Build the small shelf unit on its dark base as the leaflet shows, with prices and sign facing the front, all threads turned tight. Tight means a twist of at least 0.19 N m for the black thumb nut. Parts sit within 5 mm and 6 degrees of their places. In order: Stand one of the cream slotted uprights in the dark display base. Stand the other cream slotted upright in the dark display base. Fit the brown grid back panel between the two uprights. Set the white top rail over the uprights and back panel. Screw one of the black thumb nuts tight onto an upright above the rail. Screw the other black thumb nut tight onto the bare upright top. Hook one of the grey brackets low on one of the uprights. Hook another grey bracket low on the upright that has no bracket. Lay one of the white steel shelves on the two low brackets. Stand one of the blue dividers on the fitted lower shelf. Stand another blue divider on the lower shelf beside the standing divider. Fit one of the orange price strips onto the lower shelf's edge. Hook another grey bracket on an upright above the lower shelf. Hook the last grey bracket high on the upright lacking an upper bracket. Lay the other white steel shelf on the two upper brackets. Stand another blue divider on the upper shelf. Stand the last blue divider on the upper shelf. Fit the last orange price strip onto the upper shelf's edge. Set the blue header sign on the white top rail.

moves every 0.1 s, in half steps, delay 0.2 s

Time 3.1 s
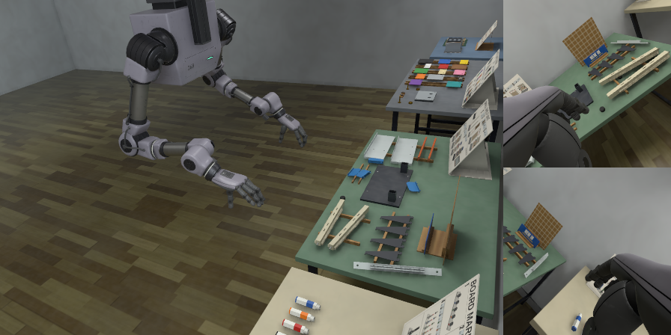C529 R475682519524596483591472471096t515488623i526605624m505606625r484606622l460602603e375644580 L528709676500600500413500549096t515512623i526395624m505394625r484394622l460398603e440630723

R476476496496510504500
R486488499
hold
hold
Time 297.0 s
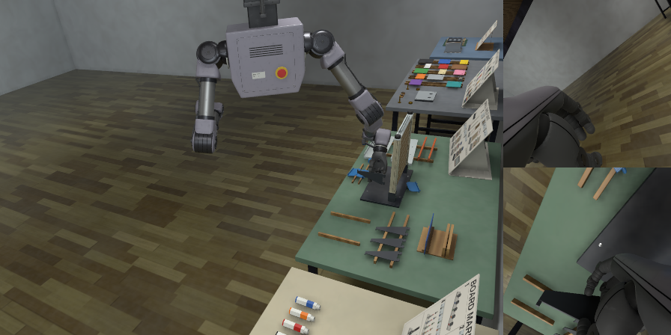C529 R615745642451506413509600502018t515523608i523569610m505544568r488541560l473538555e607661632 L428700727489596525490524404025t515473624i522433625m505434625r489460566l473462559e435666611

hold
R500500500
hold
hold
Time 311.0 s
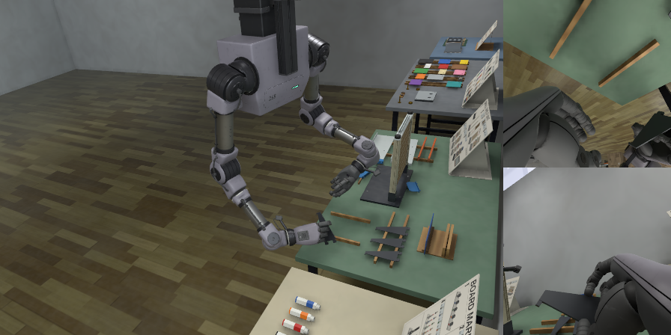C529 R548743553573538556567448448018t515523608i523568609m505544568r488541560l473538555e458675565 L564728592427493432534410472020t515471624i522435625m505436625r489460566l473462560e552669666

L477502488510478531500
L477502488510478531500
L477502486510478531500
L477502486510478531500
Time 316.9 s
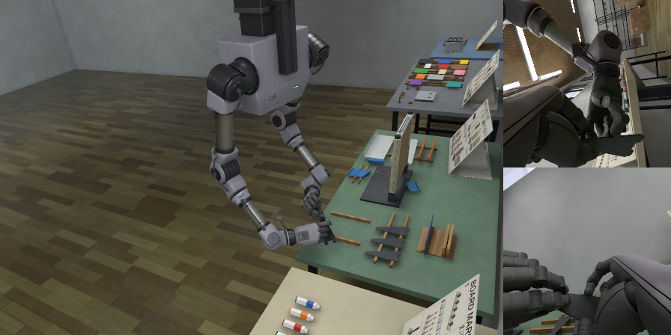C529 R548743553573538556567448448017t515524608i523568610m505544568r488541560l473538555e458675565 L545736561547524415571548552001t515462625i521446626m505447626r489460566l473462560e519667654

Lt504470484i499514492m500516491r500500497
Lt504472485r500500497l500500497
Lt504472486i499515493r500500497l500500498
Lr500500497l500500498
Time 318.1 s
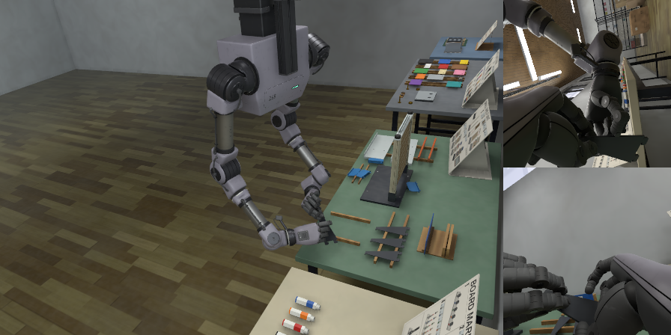C529 R548743553573538556567448448025t516518609i523574610m505544573r489540565l473537558e458675565 L545736561547524415571548552000t515460623i521447625m505448625r488459557l473461553e519667654

Lr500499499l500499499
hold
R496498498
R492496493
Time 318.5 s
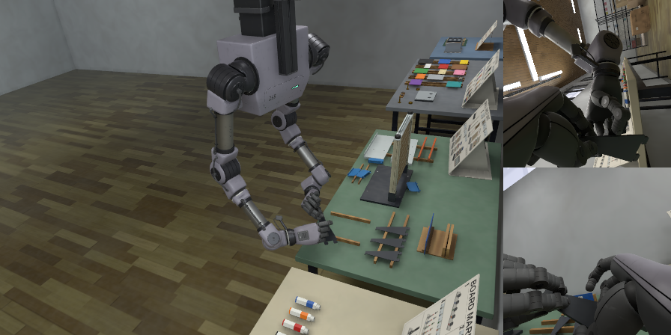C529 R548743553573538556567448448029t515516609i524577609m505544574r489540566l473537560e458675565 L545736561547523415571548552000t515460623i521447625m505448625r488458556l472460551e520667654

R485492489
R479490485
R475488480
R473486478
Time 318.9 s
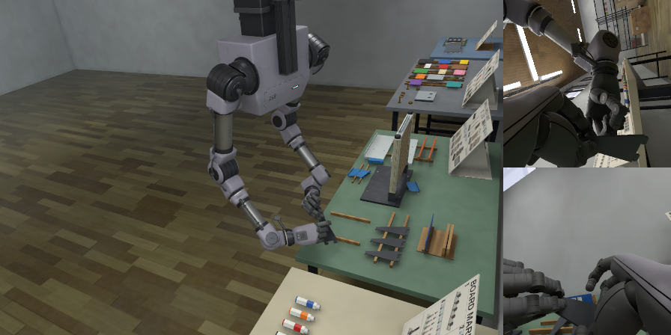C529 R546741551573538556567448448029t515516609i524577609m505544574r489540566l473537560e456674565 L545736561547523415571548552000t515460623i521447625m505448625r488457556l472460551e520667654

R477486480
R483490487
R490494493
hold
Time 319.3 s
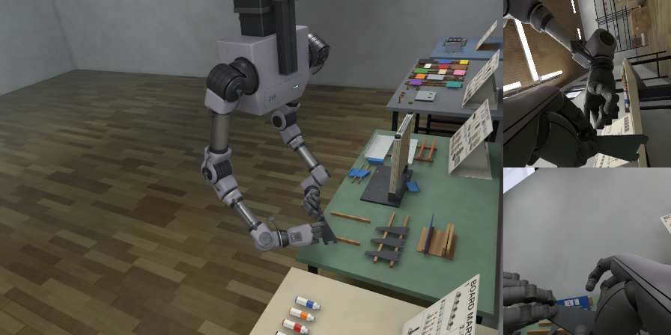C529 R540739547573538556567448448029t515516609i524577609m505544574r489540566l473537560e451673563 L545736561547523415571548552000t515460623i521447625m505448625r488457556l472460551e520667654

hold
hold
hold
R501494488498502506500 L500500504498504496500
R500486476493504512500 L499500510495508490500
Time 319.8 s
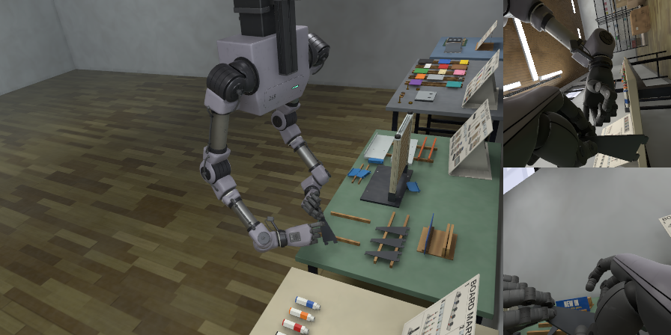C529 R540738547573538556567448448029t515516609i524577609m505544574r489540566l473537560e449673563 L545736561547523415571548552000t515460623i521447625m505448625r488457556l472460551e520667654

R497478464487506517500 L497502514491512481500
R493474453485506521500 L497504518488514475500
R490470445480508525500 L497504520486518471500
R490466441478510527500 L496504522486518471500
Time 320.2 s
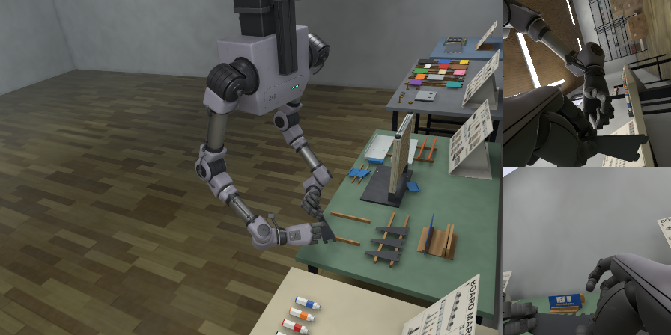C529 R539735541571548552571451449029t515516609i524577609m505544574r489540566l473537560e445672565 L544736563543515411578543545000t515460623i521447625m505448625r488457556l472460551e522668654

R486464439478512529500 L498504524484520469500
R482462437476512526500 L502504524484518469500
R478462436476514526500 L506504523484518469500
R476462438476514524500 L509506521486516469500
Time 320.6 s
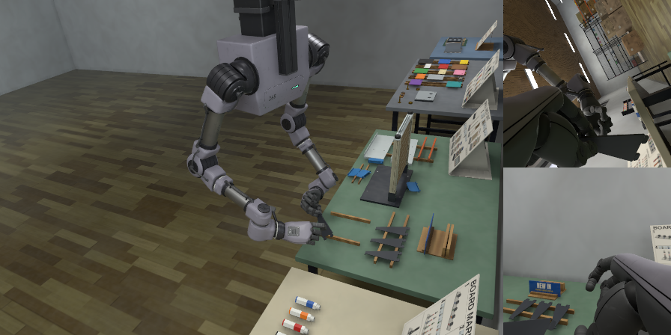C529 R536729528562568538576458451029t515516609i524577609m505544574r489540566l473537560e438668568 L543736568532496405591528529000t515460623i521447625m505448625r488457556l472460551e530671654

R474460438476516524500 L510506523486516467500
R472460440474516524500 L513506521484516467500
R470460442476514524500 L513506521484516469500
R468460442476516526500 L515508519484514469500
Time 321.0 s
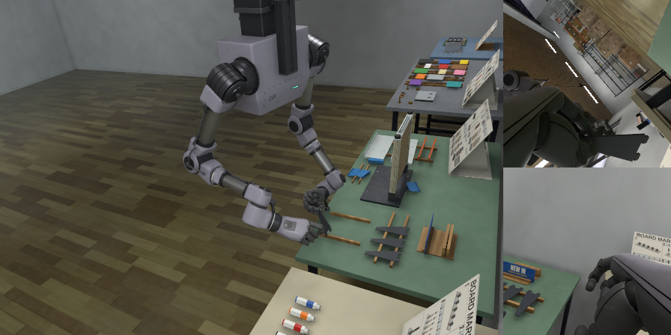C529 R530721513551584519578463450029t515516609i524577609m505544574r489540566l473537560e434666571 L544737573517480404598508516000t515460623i521447625m505448625r488457556l472460551e538673652

R468460442476516526500 L517508519484514469500
R468458442476516526500 L519508519484514467500
R468458440476518526500 L519508519484516467500
R466458441478518525500 L519508517484516467500
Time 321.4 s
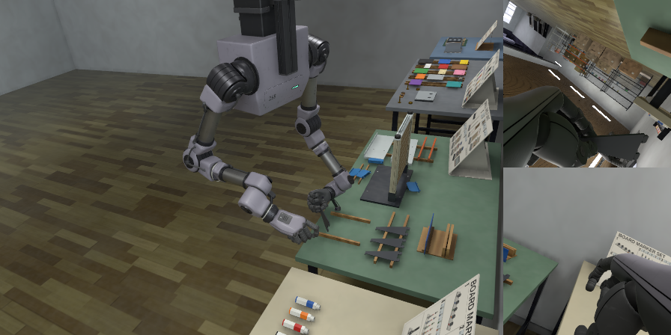C529 R523712500537593499579468447029t515516609i524577609m505544574r489540566l473537560e433665573 L547738577501466406599487506000t515460623i521447625m505449625r488457556l472460551e546675649

R468462448480518523500 L521508517484514469500
R469466452480516523500 L519508517484514469500
R477474462485512519500 L519508517482516469500
R484482475489508513500 L519510517482516471500
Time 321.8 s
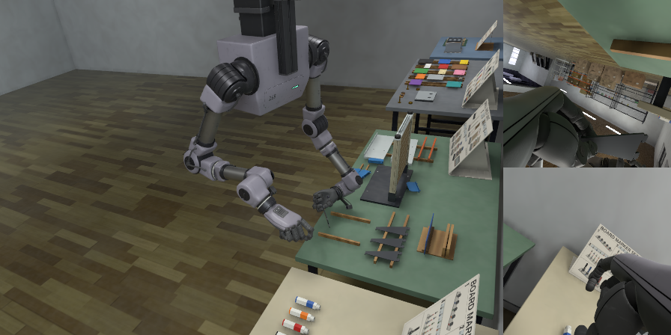C529 R515703488520596481576473441029t515516609i524577609m505544574r489540566l473537560e434666572 L550740581481457412593464498000t515460623i521447625m505449625r488457556l472460551e553675646

R491492485493506508500 L519510515482516471500
L517508515482516471500
L519508517482518471500
R500500500 L519510519482518471500
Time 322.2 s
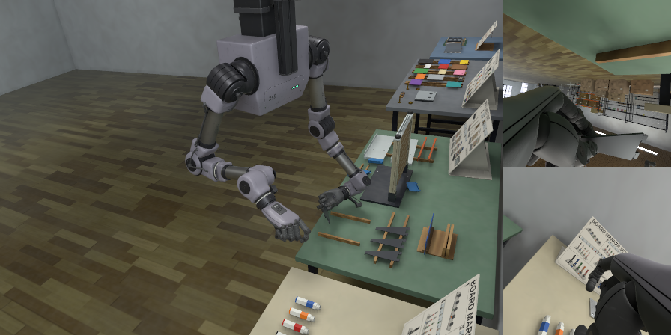C529 R512699483511596474575475439029t515516609i524577609m505544574r489540566l473537560e436667570 L553741585461452421582443494000t515460623i521447625m505449625r488457556l472460551e559676642

L519510519482518473500
L517510519482520473500
L515510519482522473500
L515510519480522475500
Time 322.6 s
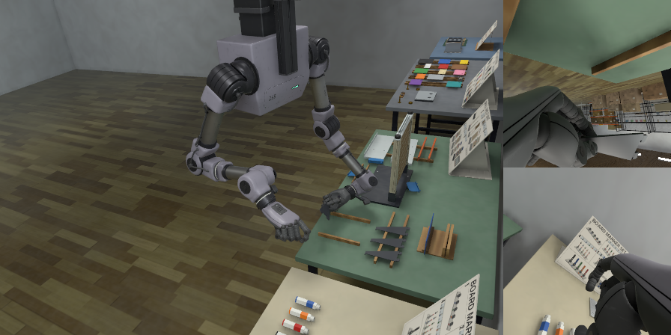C529 R512699483510596473575475439029t515516609i524577609m505544574r489540566l473537560e436667571 L557743590442453434568427493000t515460623i521447625m505449625r488457556l472460551e564675639

L515510521480522477500
L515510521480524477500
L514510523482526477500
L514510523479526479500
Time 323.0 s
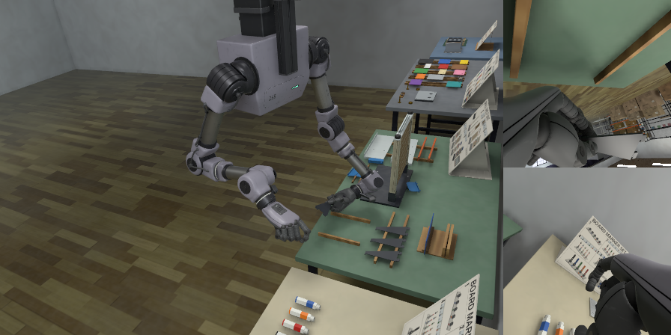C529 R512699483510596473575475439029t515516609i524577609m505544574r489540566l473537560e436667571 L559746595424457452552415495000t515460623i521447625m505449625r488457556l472460551e568675636

L514510525479526481500
L512510527479528481500
L512510527481528483500
L512510529481530485500
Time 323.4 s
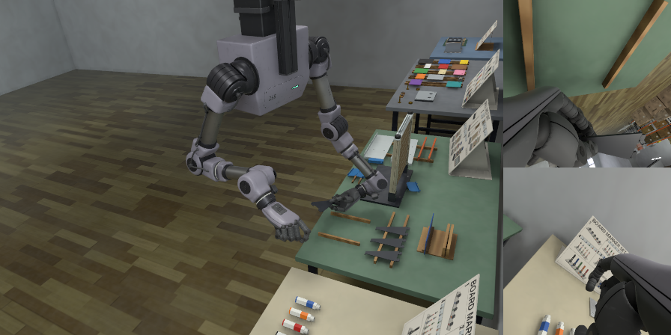C529 R512700483510596473575475439029t515516609i524577609m505544574r489540566l473537560e436667571 L562748601410464474537407500000t515460623i521447625m505449625r488457556l472460551e571674632

L512508529481530487500
L512506529481532487500
L512506531481532489500
L512506531483532491500
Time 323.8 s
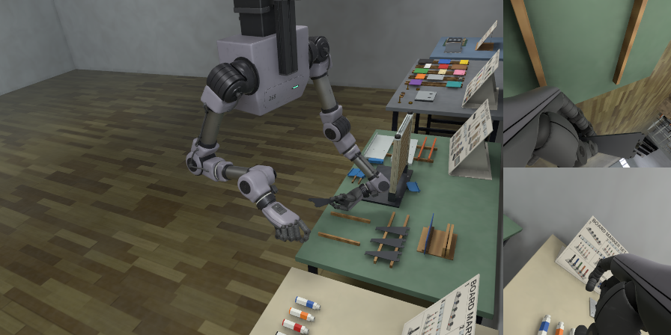C529 R512699483510596473575475439029t515516609i524577609m505544574r489540566l473537560e436667571 L564751608404473499527404506000t515460623i521447625m505449625r488457556l472460551e573674629

R500500500 L514506531482534493500
L514506533482536495500
L512504533484536495500
L512502533484534497500
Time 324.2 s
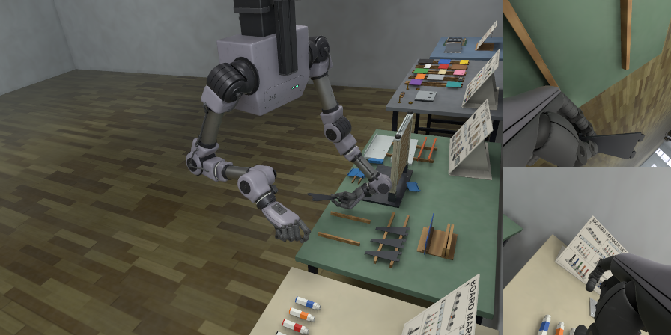C529 R512700483510596473575475439029t515516609i524577609m505544574r489540566l473537560e436667571 L567752616405481525523404513000t515460623i521447625m505449625r488457556l472460551e573674626

L512502533486536499500
L514502529486534499500
L509500517492522499500
hold
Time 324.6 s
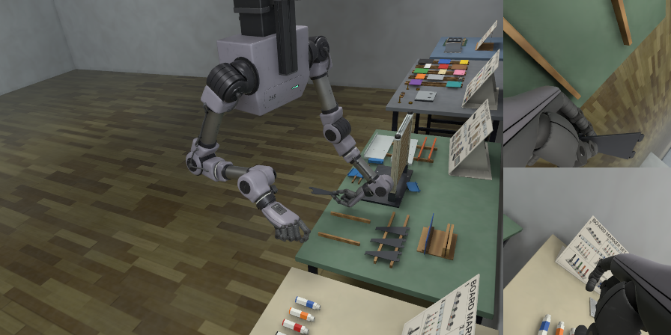C529 R512700483510596473575475439029t515516609i524577609m505544574r489540566l473537560e436667571 L570753624415487551525405518000t515460623i521447625m505449625r488457556l472460551e572674624

L500500502
hold
hold
L507498513494514502500
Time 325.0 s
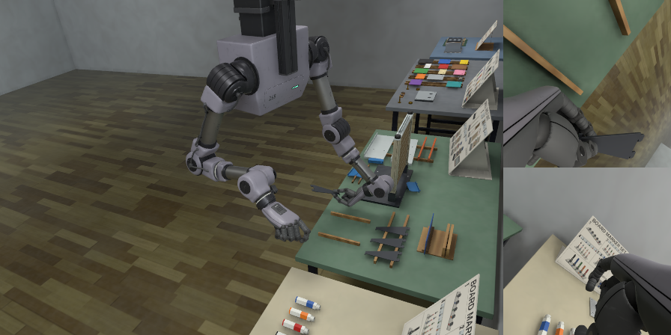C529 R512700483510596473575475439029t515516609i524577609m505544574r489540566l473537560e436667571 L571753626418489556526405518000t515460623i521447625m505449625r488457556l472460551e572674624

L512498527490530503500
L514498531488536505500
L514498531489538507500
L516496531489538509500
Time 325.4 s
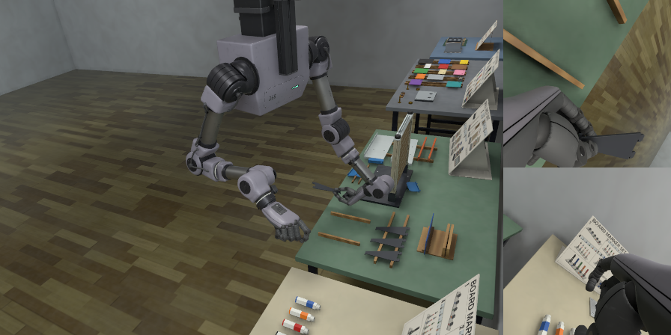C529 R512700483510596473575475439029t515516609i524577609m505544574r489540566l473537560e436667571 L573753630427490567530406519000t515460623i521447625m505449625r488457556l472460551e571674623

L516494529491536509500
L516494529493536510500
L514494527493538512500
L514492523493538514500
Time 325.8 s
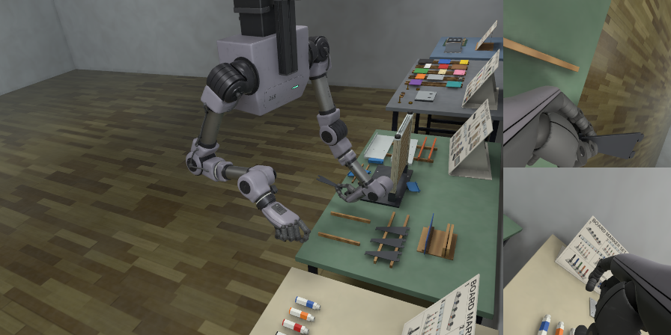C529 R512700483510596473575475439029t515516609i524577609m505544574r489540566l473537560e436667571 L578752637448492585540410516000t515460623i521447625m505449625r488457556l472460551e568675622

L514492523495536514500
L516492523497536514500
L516490523497536516500
L515490519499536516500
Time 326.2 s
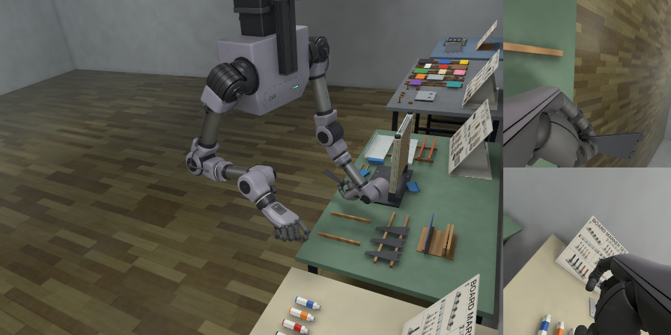C529 R512700483510596473575475439029t515516609i524577609m505544574r489540566l473537560e436667571 L582751643473493596551415508000t515460623i521447625m505449625r488457556l472460551e565675622

L513490519499536518500
L513490517501534518500
L515488517503534518500
L515488515503534520500
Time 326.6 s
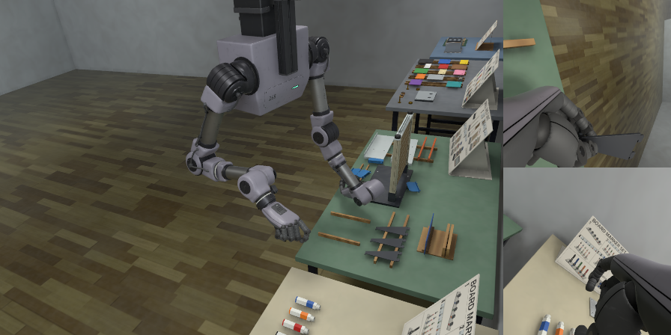C529 R512700483510596473575475439029t515516609i524577609m505544574r489540566l473537560e436667571 L586749647500493600562422494000t515460623i521447625m505449625r488457556l472460551e560676623

L513490515503534520500
L511490513505534518500
L511488511505534520500
L511488509505532520500
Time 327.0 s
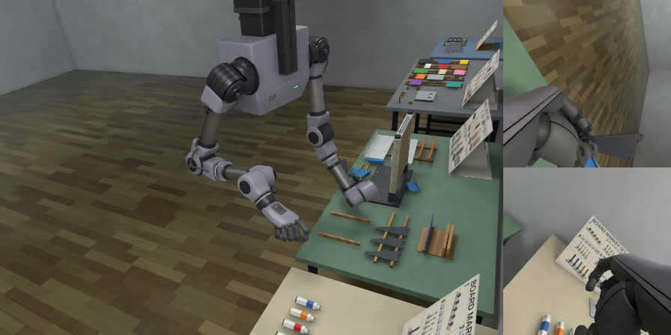C529 R512700483510596473575475439029t515516609i524577609m505544574r489540566l473537560e436667571 L590747650525493596569431477000t515460623i521447625m505449625r488457556l472460551e555676624

L511490509506532523500
L509490509509532521500
L510490507509532521500
L510490507509532521500
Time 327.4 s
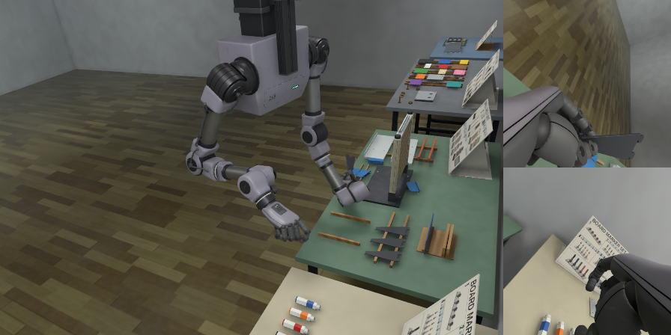C529 R512700483510596473575475439029t515516609i524577609m505544574r489540566l473537560e436667571 L594744652548495587571444458000t515460623i521447625m505449625r488457556l472460551e549677627

L510490507510532523500
L508490507510530523500
L508492505510530523500
L508492505511530521500
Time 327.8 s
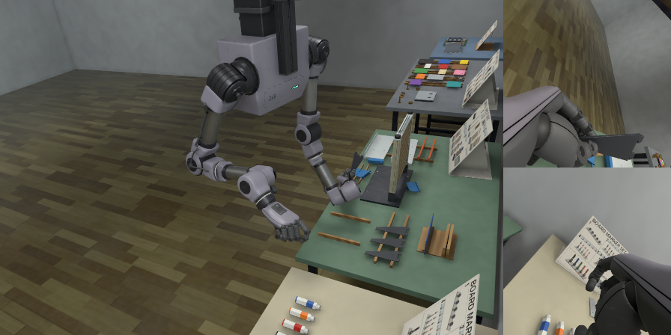C529 R512700483510596473575475439029t515516609i524577609m505544574r489540566l473537560e436667571 L596742653568499574567458438000t515460623i521447625m505449625r488457556l472460551e543676631

L508492505511530521500
L508494505513530521500
L510494505513532521500
L510494505513532521500
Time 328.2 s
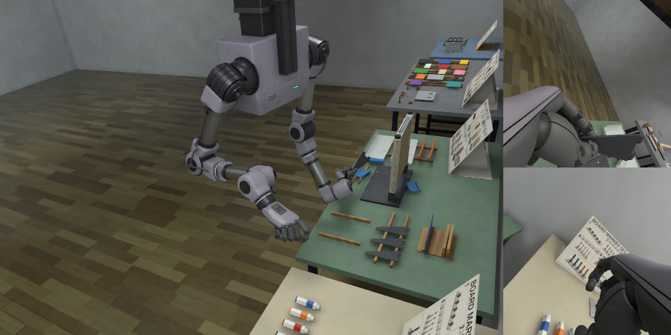C529 R512700483510596474575475439029t515516609i524577609m505544574r489540566l473537560e436667571 L599741653582506558557473422000t515460623i521447625m505449625r488457556l472460551e537675636

L508494505513530521500
L508496503513530521500
L510496503513530521500
L510496503513530521500
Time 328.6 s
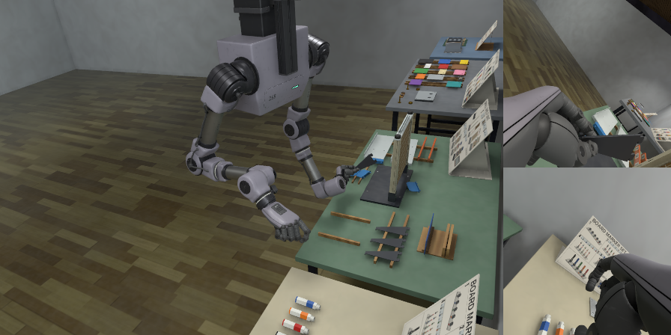C529 R512700483510596474575475439029t515516609i524577609m505544574r489540566l473537560e436667571 L601740653591515539541489409000t515460623i521447625m505449625r488457556l472460551e532674642

L510498501513532521500
L510498501511532519500
L510498501511532519500
L510498501511532519500
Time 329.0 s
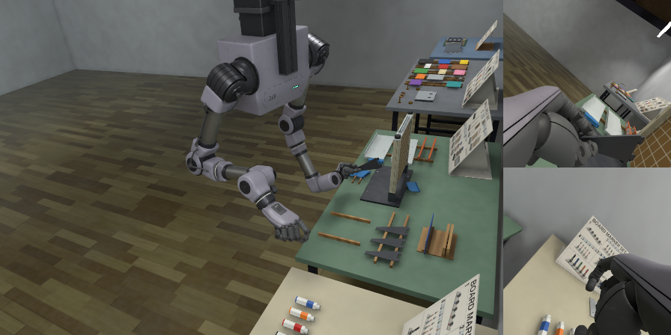C529 R512700483510596474575475439029t515516609i524577609m505544574r489540566l473537560e436667571 L603740652594527520520503402000t515460623i521447625m505449625r488457556l472460551e527671650

L510498497511532519500
L510498495511532521500
L511498493509532519500
L509498491507534519500
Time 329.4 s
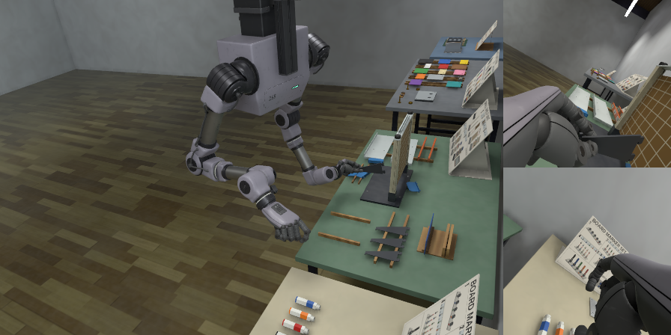C529 R512700483510596474575475439029t515516609i524577609m505544574r489540566l473537560e436667571 L606741651592540501496512401000t515460623i521447625m505449625r488457556l472460551e524667658

L509498491507532519500
L509498491507532517500t504473487i499516492
L509500491507530515500
L507500492505524512500
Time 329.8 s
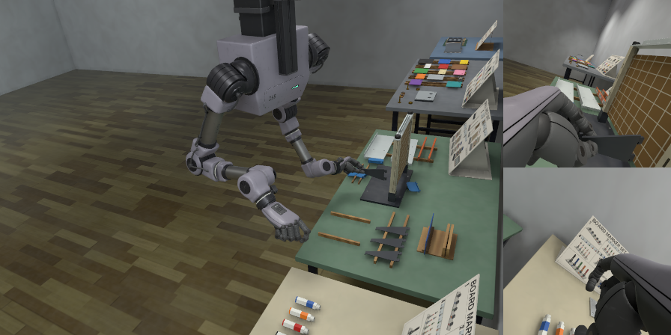C529 R512700483510596474575475439029t515516609i524577609m505544574r489540566l473537560e436667571 L607741649583553483471515406000t515460623i521447625m505449625r488457556l472460551e522663667

L504500494503516510500
hold
hold
hold
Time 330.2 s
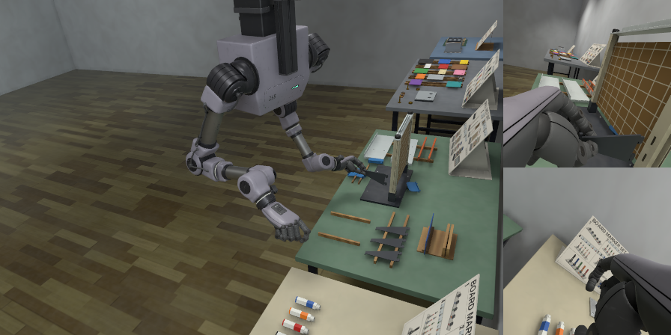C529 R512700483510596473575475439029t515516609i524577609m505544574r489540566l473537560e436667571 L608741647575561472455515412000t515460623i521447625m505449625r488457556l472460551e522660673

L502498500500502498500
L504498500
L506500498498504496500
L506502496498504496500
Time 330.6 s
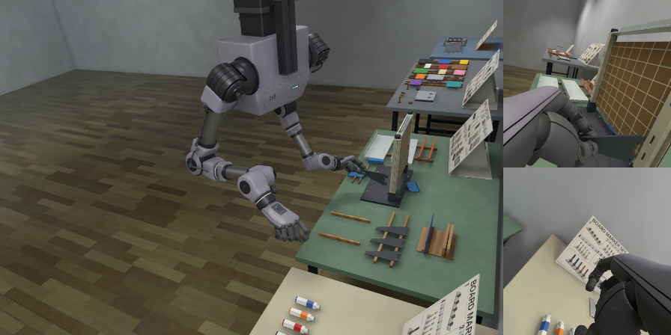C529 R512700483510596473575475439029t515516609i524577609m505544574r489540566l473537560e436667571 L608741647575560472454515412000t515460623i521447625m505449625r488457556l472460551e522659674

L506500496498504496500
L506500496498504494500
L506500496498504494500
hold
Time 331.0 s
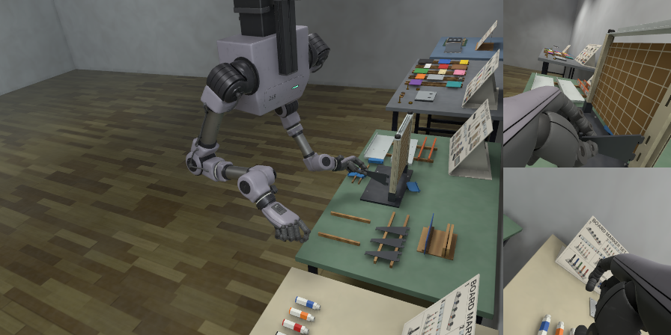C529 R512700483510596473575475439029t515516609i524577609m505544574r489540566l473537560e436667571 L610741646575558469452516413000t515460623i521447625m505449625r488457556l472460551e524660674

L502500500
L502500500500502500500
hold
hold
